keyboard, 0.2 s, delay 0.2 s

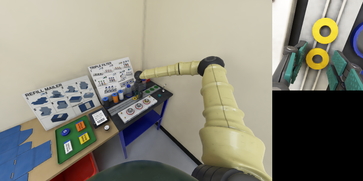R 25 628 700, 0 100 0, -62 0 79, 50. Base. Head -16 39. Camera 1465, 0 63 78, 100 0 0

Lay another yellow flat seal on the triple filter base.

> x14
